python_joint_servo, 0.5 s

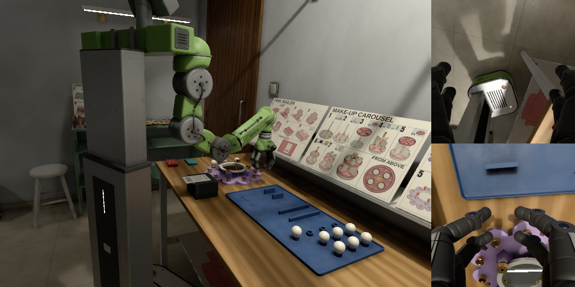R joints 17 -9 54 73 108 162 -60, 473 -314 107, 1 0 -100, -87 49 -1, 29, tips 18 -22 147, 18 22 147, -18 22 147, -18 -23 147. L joints 63 -17 82 50 115 154 -146, 269 564 151, 0 0 -100, 95 -31 0, 126, tips 18 74 147, 18 -74 147, -18 -74 147, -18 74 147. Torso joints 698. Base. Camera -663 -861 539, 78 57 -25, 60 -80 4
right.servo_j([0.294, -0.149, 0.938, 1.279, 1.878, 2.836, -1.048])
right.gripper.move(0.029)
right.move_thumb(0.018, -0.022, 0.147)
right.move_index(0.018, 0.022, 0.147)
right.move_middle(-0.018, 0.022, 0.147)
right.move_ring(-0.018, -0.023, 0.147)
left.servo_j([1.095, -0.295, 1.439, 0.866, 2.005, 2.685, -2.547])
left.gripper.move(0.126)
left.move_thumb(0.018, 0.074, 0.147)
left.move_index(0.018, -0.074, 0.147)
left.move_middle(-0.018, -0.074, 0.147)
left.move_ring(-0.018, 0.074, 0.147)
torso.move(0.698)
base.move(0.000, 0.000, 0.000)

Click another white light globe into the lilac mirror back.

right.servo_j([0.603, -0.341, 1.113, 1.273, 1.907, 2.796, -1.337])
right.gripper.move(0.028)
right.move_middle(-0.018, 0.023, 0.147)
right.move_ring(-0.018, -0.023, 0.146)
left.servo_j([1.094, -0.295, 1.438, 0.867, 2.004, 2.684, -2.546])
